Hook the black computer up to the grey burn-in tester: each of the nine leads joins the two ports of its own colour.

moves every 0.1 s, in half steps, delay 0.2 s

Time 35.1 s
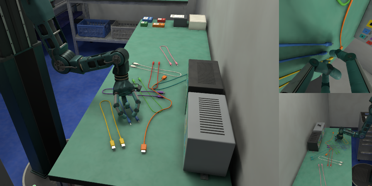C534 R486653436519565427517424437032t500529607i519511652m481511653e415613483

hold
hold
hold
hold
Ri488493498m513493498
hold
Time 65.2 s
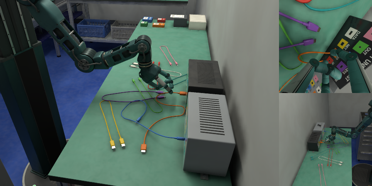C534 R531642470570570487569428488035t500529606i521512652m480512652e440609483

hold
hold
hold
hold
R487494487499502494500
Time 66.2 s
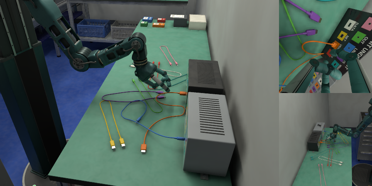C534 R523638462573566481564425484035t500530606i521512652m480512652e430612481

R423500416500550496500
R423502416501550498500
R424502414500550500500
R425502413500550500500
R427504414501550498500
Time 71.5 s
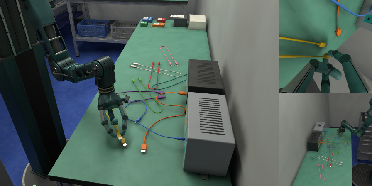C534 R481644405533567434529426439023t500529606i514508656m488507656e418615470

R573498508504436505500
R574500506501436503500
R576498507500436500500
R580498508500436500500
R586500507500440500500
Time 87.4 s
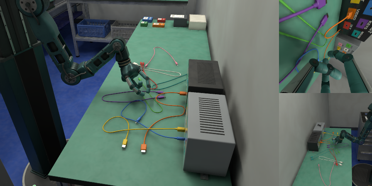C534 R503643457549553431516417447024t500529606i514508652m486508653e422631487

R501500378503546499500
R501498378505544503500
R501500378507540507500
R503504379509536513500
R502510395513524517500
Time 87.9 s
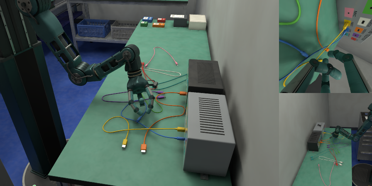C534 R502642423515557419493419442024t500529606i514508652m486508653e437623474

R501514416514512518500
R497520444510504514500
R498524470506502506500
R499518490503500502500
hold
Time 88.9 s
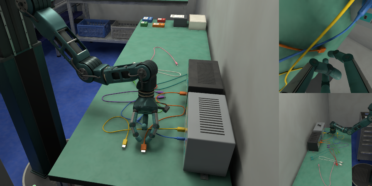C534 R502648399493566425494425434026t500529606i515509652m485509653e447611460

hold
hold
hold
hold
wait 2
R500514500500498500500
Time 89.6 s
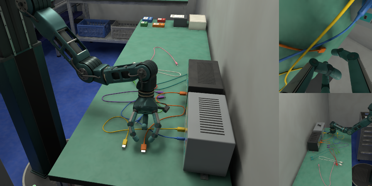C534 R502648399493566425494425434039t500529606i524514652m476514653e447611460

R502528501500496500500
R500532500499496502500
R500528500
R500522500
R499514502
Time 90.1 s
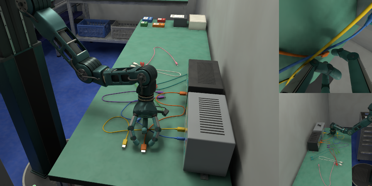C534 R502655399494565424496424435040t500529606i524514652m476514653e446612461

hold
hold
hold
Ri492495500m508495500
Ri490494501m510494501
Ri490494501m511494501
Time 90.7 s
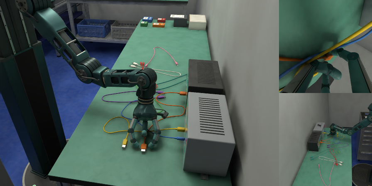C534 R502656399495565425496424435038t500529606i523513653m477513653e446613461

Ri490494499m510494499
Ri487493498m513492497
Ri486492496m515491495
R501504498i486492495
hold
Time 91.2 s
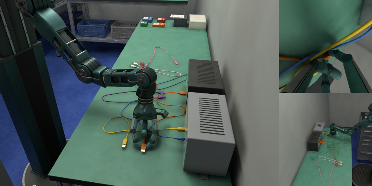C534 R502656399495565424496424435027t500529606i516509656m484509656e446613461

Ri486492494
Rm515491493
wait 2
R501484498
R503458499501498498500
R508430503495494492500
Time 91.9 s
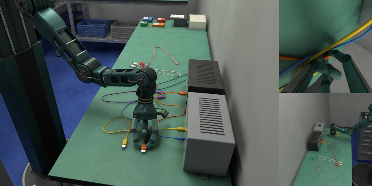C534 R502656399495565424496424435027t500529606i516509657m484509656e446613461

R509418508490484489500
R511426512486464489500
R514442511484444488500
R515462510487434494500
R515476507490432501500
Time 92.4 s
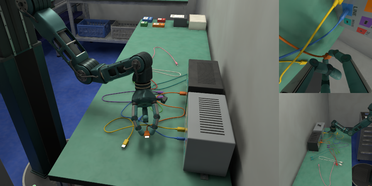C534 R505637401516559421502420440027t500529606i516509657m485509656e441617464

R517486503490432505500
R518492505491432506500
R519496503493432507500
R521498501492432509500
R526498500492432509500
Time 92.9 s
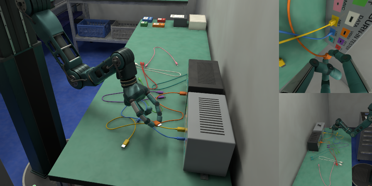C534 R511632403562554442537416461027t500529606i516509657m485509656e435620460

R532498499495434511500
R542502498504452517500
R549504498511472521500
R543502499512488519500
R532502499508498514500
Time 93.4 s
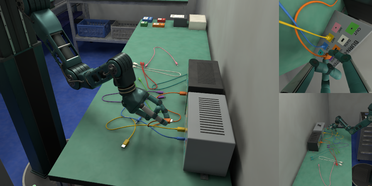C534 R520632404577561481560421489027t500529606i516509657m485509656e442609450

R517500499505500508500
hold
hold
hold
R508500495500492507500
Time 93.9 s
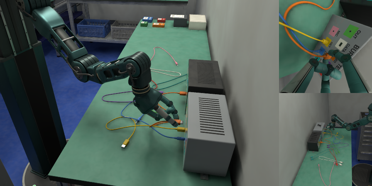C534 R526632404571569487568428487027t500529606i516509657m485509656e448603447

R515498491501484513500
R514498492501488510500
R509500496
R507500500
R507498500
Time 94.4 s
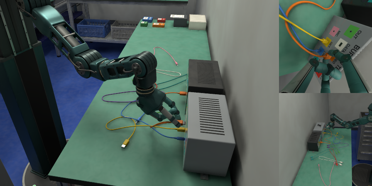C534 R528633402567573493573432492027t500529606i516509657m485509656e452595444

R510498499
R511500497
hold
R508500498
hold
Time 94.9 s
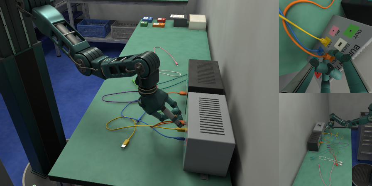C534 R530632402567574493573432492027t500529606i516509657m485509656e453594444

hold
R513500499
R518500497
R521500497
R522502495
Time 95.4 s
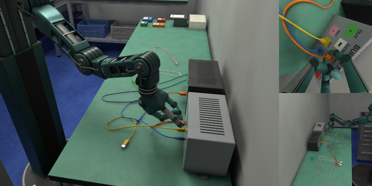C534 R530632402567574493573432492026t500529606i516509657m485509656e454593443

R527502495
R529502495
hold
hold
R513500499
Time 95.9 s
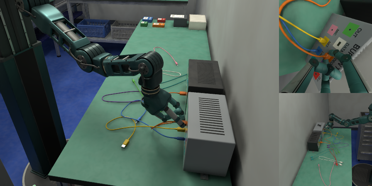C534 R532632402567574493574433491026t500529606i517510657m486508655e455590443

R507500500
R507500500
hold
hold
hold
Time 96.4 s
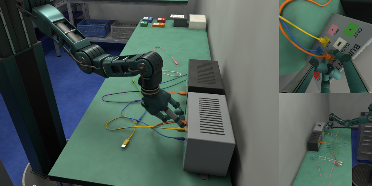C534 R532632402567574493573432492027t500529606i517510657m486508656e454592443

Ri501501497m496502500
Ri510506498m493504500
Rm490506500
Ri510506498m491505501
Ri500500496m495503501
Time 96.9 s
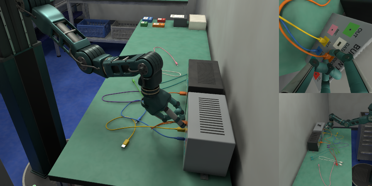C534 R533632402568573492573432492033t500529606i521512655m482510655e455591443

Ri496497495m497502502
Ri494497498m499500503
Ri497498501m503498502
Rm505497502
hold
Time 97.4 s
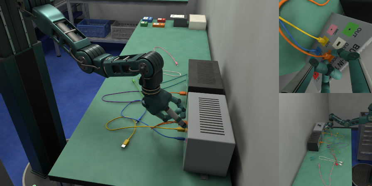C534 R532632402568573492573432492034t500529606i521512651m481511656e455591443

Rm503498500
Rm500500498
R498500503501498498500m494503498
R485494509496500491500m490506499
R467488519490500482500m490506498
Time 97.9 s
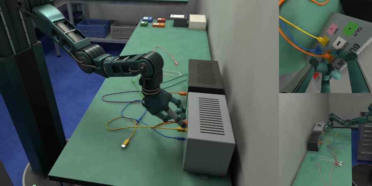C534 R533632402568573492573432492031t500529606i521512652m484509656e455591443

R459490535484500473500m497502498
R462492549479502466500m502499498
R467494571484508466500
R471494602494516472500m503498499
R476496624505522477500
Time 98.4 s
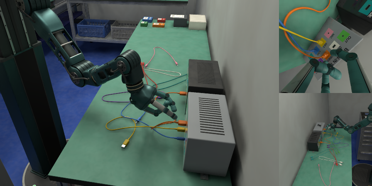C534 R524629413583552482553415501036t500529606i521512652m478513654e438617457

R482500630510526480500
R486500631515528484500
R488500632521528485500
R489502630523528486500
R490502628525528490500
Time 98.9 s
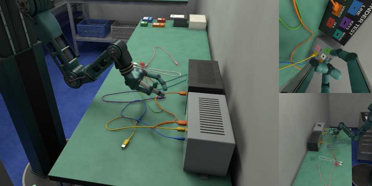C534 R519628448585540465535408480035t500529606i521512652m480512653e425629479

R490498628527526491500
R488498627530526493500
R488498627531528496500
R490498628531526500500
R490498628533526504500
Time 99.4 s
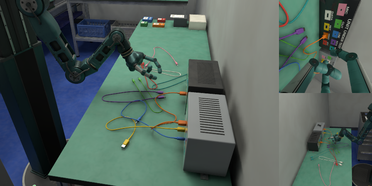C534 R516628480578543455520414453035t500529606i521512652m480512653e423630490

R490498628533526504500
R490496628532526506500
R491496627532526509500
R491498627531526510500
R489498626526524514500
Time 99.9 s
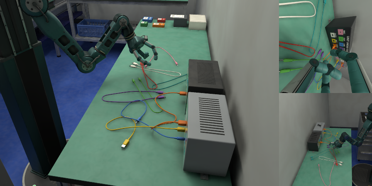C534 R512628519562562452506435424035t500529606i521512652m480512653e433623509

R490498624519522522500
R494500622510520532500
R497500602499516539500
R498500567488508542500
R499502539484502540500
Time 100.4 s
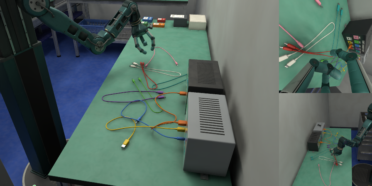C534 R509628552534579449503445416035t500529606i521512652m480512653e445604530

R498502525485500531500
R498500518489500521500
R499500509495500511500
hold
hold
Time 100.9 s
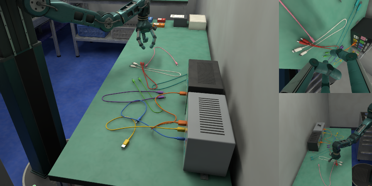C534 R508628560513578439517438423035t500529606i521512652m480512653e454583539

R499502497
hold
R500502500
R500510500e500510500
R500526500e500526500
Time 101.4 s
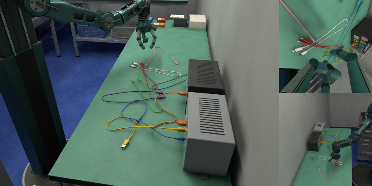C534 R508628559513579440517438423035t500529606i521512652m480512653e454584539

R500542500e500540500
R500550500e498546499
R500550500e498546499
R500546500e500542500
R500538500e500540500
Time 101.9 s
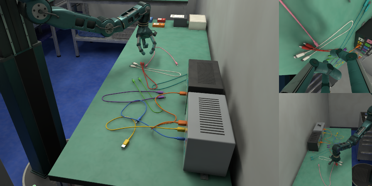C534 R508640559513579440517438423035t500529606i521512652m480512653e454594539

R500534500e500540500
R500528500e502538501
R500516500e502524501
hold
hold
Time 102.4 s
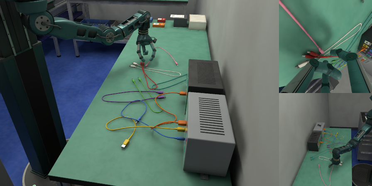C534 R508648559513579440517438423035t500529606i521512652m480512653e454603539

hold
hold
R505516503500508500500
R507530507500516500500
R507532504500512500500
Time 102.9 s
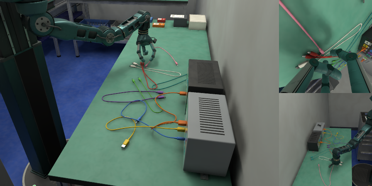C534 R509649560512579439515438423035t500529606i521512652m480512653e455603539

R503528502
R500520500
R500510500
R508506498m501500499
R516502493
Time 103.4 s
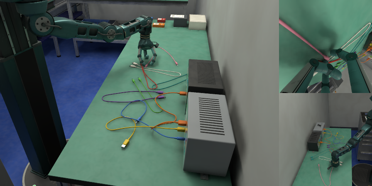C534 R509656560508579439511438422035t500529606i521512652m479512653e456600540

R519500493
R519500493
R517500492
R515498491
R510488495
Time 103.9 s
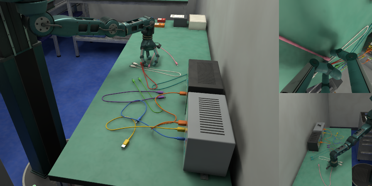C534 R514656558508579439511438422034t500529606i521512652m480512652e460590540

R504476500
R501466503e500508500
R501460503
R500476500
R499492497
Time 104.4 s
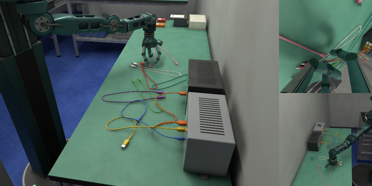C534 R515649558508579439511438422034t500529606i521512652m480512652e460588539

hold
hold
R499492502502498497500
R495484504503494492500
R491480504495482497500
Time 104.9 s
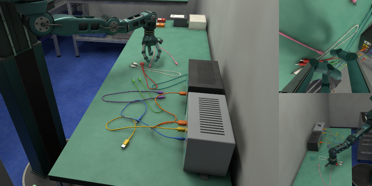C534 R516647558510579440511439422034t500529606i521512652m480511652e460592539

R488480504488470504500
R490490505488468504500
R490506505491474499500
R493518503
R497522501498496499500
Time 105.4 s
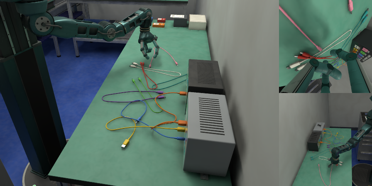C534 R513644559524575438528434431034t500529606i521512652m480511652e455600540

R500514500
hold
R500500500
hold
R498502499
R498514499500498500500
